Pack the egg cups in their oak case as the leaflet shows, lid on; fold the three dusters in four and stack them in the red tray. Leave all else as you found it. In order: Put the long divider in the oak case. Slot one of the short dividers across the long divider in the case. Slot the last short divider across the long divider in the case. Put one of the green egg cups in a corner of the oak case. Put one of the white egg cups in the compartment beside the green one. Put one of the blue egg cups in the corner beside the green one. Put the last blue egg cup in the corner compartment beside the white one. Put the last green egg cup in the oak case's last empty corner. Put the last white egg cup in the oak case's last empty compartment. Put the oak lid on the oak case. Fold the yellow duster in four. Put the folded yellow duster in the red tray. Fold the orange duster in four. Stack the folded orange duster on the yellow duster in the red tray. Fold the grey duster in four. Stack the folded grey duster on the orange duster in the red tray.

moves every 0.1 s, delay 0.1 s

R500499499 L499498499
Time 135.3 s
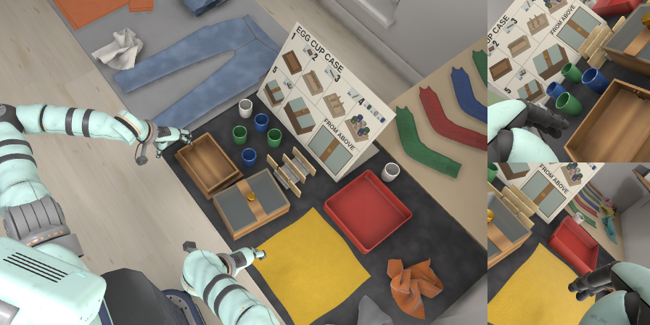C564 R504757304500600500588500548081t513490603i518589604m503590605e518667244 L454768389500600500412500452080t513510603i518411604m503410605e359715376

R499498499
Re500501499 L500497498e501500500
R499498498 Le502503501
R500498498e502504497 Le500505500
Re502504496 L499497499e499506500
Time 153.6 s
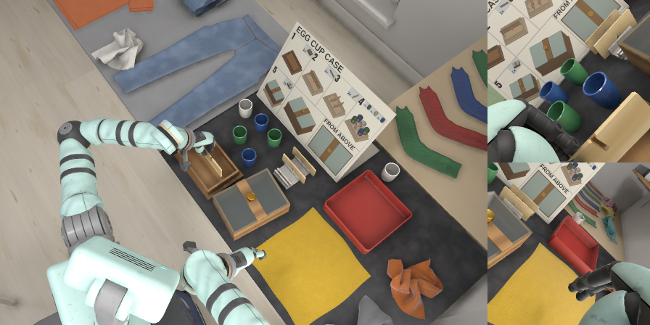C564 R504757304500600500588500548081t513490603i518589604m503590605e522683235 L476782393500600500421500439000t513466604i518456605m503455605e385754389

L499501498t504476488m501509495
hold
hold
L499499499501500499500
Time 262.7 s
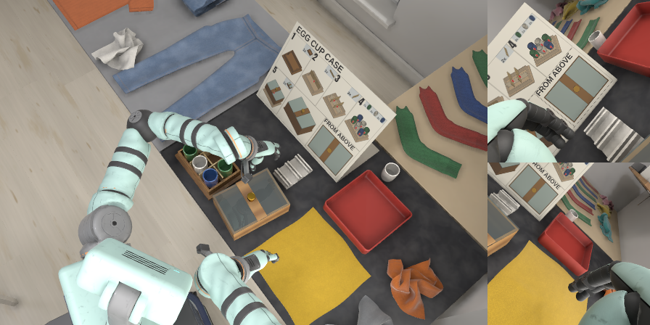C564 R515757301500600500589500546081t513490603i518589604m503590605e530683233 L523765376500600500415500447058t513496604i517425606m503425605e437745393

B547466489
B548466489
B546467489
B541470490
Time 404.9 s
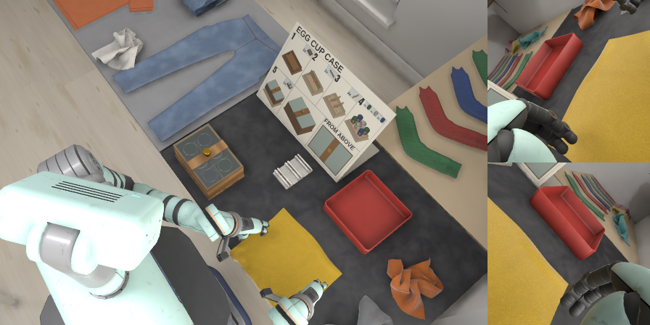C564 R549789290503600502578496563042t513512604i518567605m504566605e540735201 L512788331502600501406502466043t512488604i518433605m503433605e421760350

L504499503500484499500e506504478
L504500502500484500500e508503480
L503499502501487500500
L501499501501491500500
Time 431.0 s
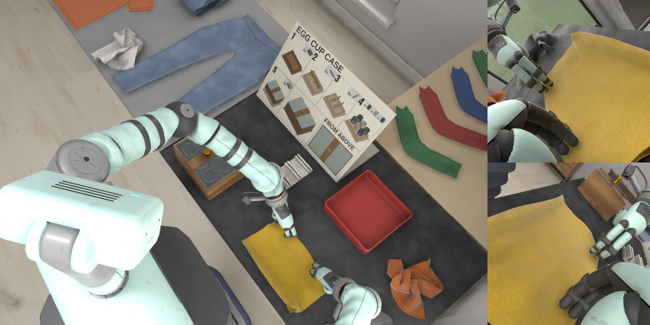C564 R560803301499600503444497583035t512515604i518563605m503564605e536747224 L534803341503600497441504581035t513484604i518437605m504435605e464721385

R498501501t502517496i500491498m500494499 Lt500499500i500501500
R498500501t501512497i500492498m500495499 L500501498m500501500
R498499501t500507499i500495499m500495500 Lt501491498i500505499m500503499
R499500501t500503500 L500500498t501484497i500509498m500505499
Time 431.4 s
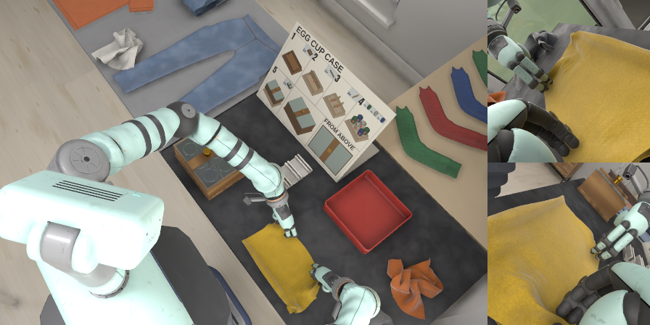C564 R559804302498600503444496583008t514534600i518552603m503557603e535748224 L534803340502600497441504580034t513484604i518439605m504437605e464721384

R499501501t500503500i500497500m500496500 Lt501482496i500510498m500505499
Rt500500501 L500500498t501487497i500508498m500505499
R499501500t500502500i500498500m500497500 Lt501492498i500506499m500505499
R499501500t500500501m500498501 L500500498t500495499i500505499m500505499
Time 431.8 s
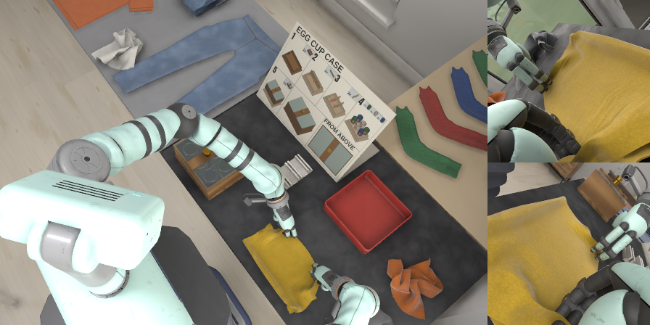C564 R559804302498600504444496583003t514535601i518549603m503552603e535748225 L535804340503600497441504581007t514466601i518449603m504443604e465722384

R498502500t500504499i500496500m500497501 Lt500496499i500505499
R498502501m500497500 L500500499t500495499i499505499m500504500
Rt500507498i499495499m500496500 L500501499i499506499
R499502500t500508497i499495498 L500501499t501495499m500503500
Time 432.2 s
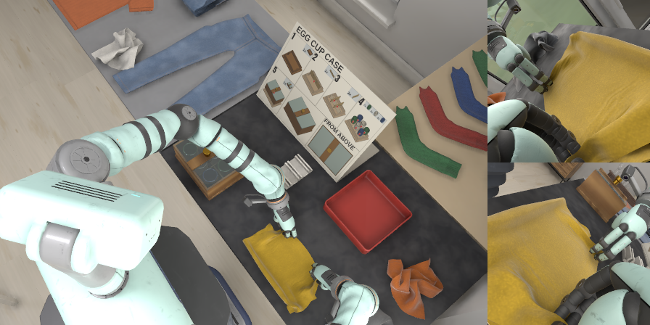C564 R559804303498600504444496583001t514535602i518547603m503550604e535748225 L535804339503600497441504581002t514464600i517451603m504447603e465722383

R499502500t500509497i500494498m500496499 L500501499t501495499i500506499m500503500
R499502501t501509497i500494498 Lt501494498i500506498
R499502501 L500501499t501493498i500506498m500503500
R499502501t501509497i500493498m500498500 Lt501492497i500507497m500503499
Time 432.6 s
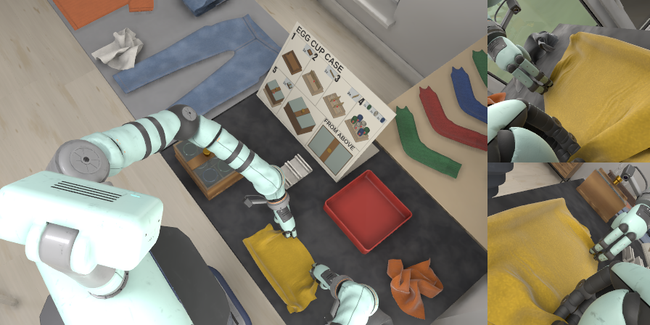C564 R558804303498600503444496583000t514536602i518547604m503547603e535748225 L535804339503600497441504581001t514464601i517453604m504449604e465722383

L500502499m500503499
R498502501t500510496m500498500 L500501499i500507498
L500501499
R499502500i499492498
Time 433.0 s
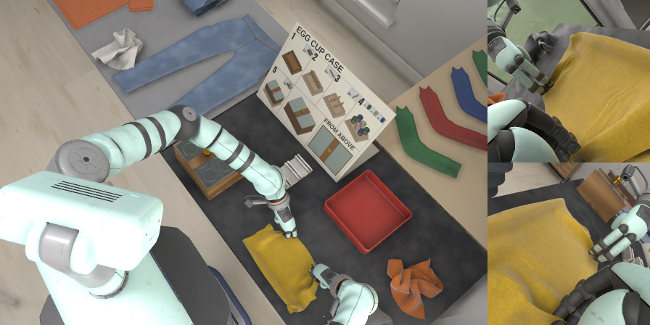C564 R558804304498600503444496583000t514536602i518547604m503546603e535748226 L536804339503600497441504580000t514464601i518453604m504450604e465722383

Lt500491497i499507497m500503499
Rt501511496i499492497m500498500
hold
Rt501512495 Li499508497
Ri499492497
R500498499m500498499 L498498499
R500492499500499500500 L497491497500499501500m500503499
R501482500500497500500 L495482496500497501500t501491497i500509497
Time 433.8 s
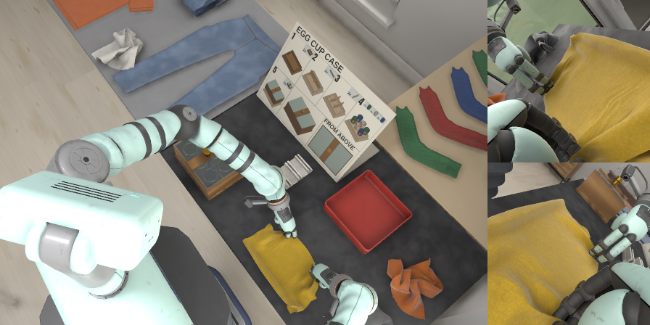C564 R558803304498600503444496583000t513536602i517547604m503545604e535748225 L535803338503600497441504580000t513464602i517452604m504452603e466721384

R500474499500496499500t501512495i500491496 L493474495500496501500m500502500
R498469498500496499500 L492469494500497500500
R496468497 L491468494t501490496i500510496m500502500
R495469496 L492469495e504470509
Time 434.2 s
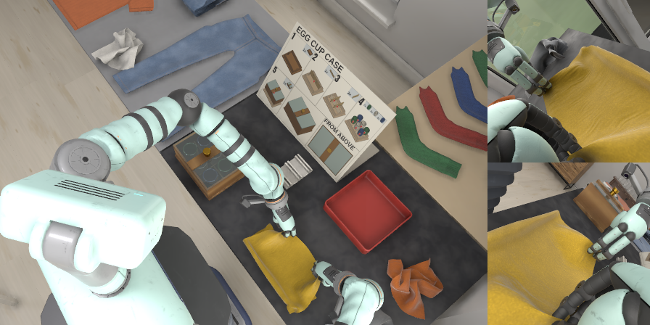C564 R558794303499600503440497580000t513536602i518546604m503545604e539745223 L533794336502600497437504578000t513464602i518452605m504453603e467711388

R493470496 L493469495500500501500e504471507
R493470495 L494469495m500502499
R494469496 L495469496
R496468498 L497468498t501490496i498511496
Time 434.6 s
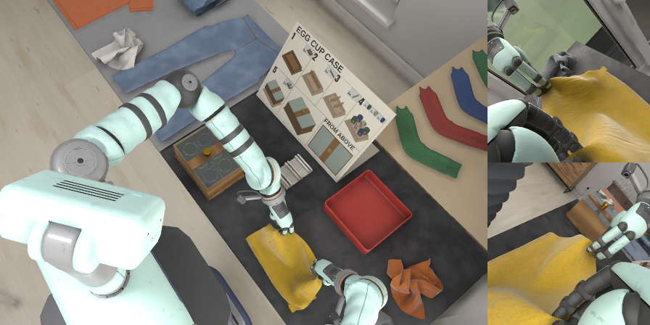C564 R556780301499600503440497580000t514536602i518546604m503545604e542740218 L531780334502600497437503577000t514463602i519452605m504454604e468698392

R499468500 L498467499
R501468501e512487502 L500467501
R502467503e513487504 L502467502
R504468504e514485505 L504468502t502489496
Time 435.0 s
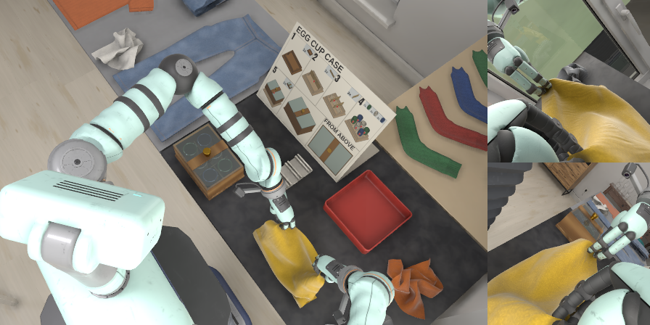C564 R556767301499600503439497580000t513536602i518546604m503545604e548734216 L530766334502600497437503577000t513464602i517452605m504454603e467688395

R505470504e514484506 L505470504
R506471505e513484508 L506471505
R508473507e513485511 L508474507m500503499
R512475510e513485514 L512475510
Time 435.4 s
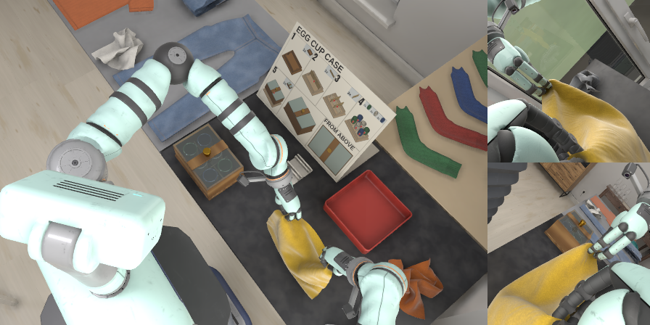C564 R558754303499600503439497580000t513536602i518546604m503545604e553727218 L533753336502600497437503577000t513463602i517452605m504454604e465680396

R517476513e514485519 L516477513t502489495i499512495
R521479516 L520479515
R522483517 L522483517
R522487517 L523487518
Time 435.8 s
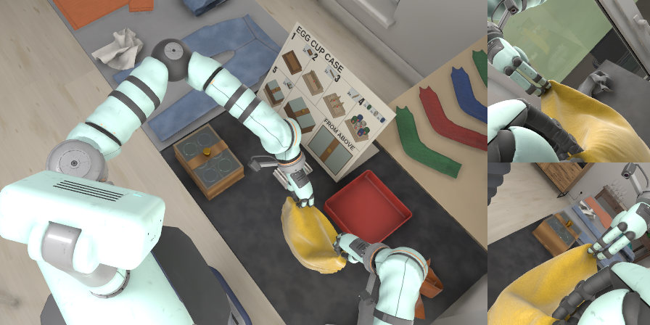C564 R566744309498600503439497579000t513536602i518546604m503545604e559721225 L540744342501600497437503577000t512463602i517452605m503454604e465679396

R521493517 L522493517
R522497517 L521497516
R522498517 L522499517e515508489
R523498517 L523499518
